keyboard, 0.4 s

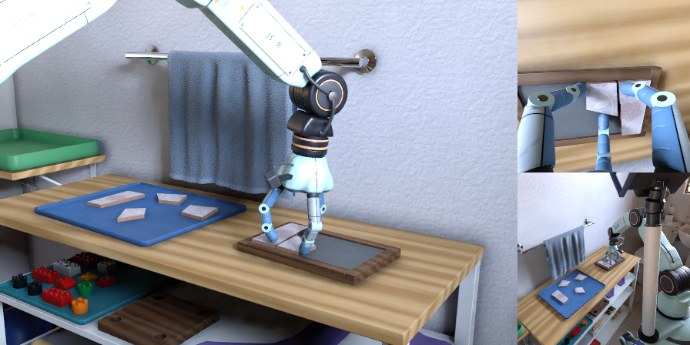R 65 334 956, -12 99 3, -34 -7 94, 58, tips 0 -37 146, 32 18 146, -32 19 146. Base. Camera 369, 0 22 97, 100 -1 0

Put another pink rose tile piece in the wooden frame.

> a7 w1
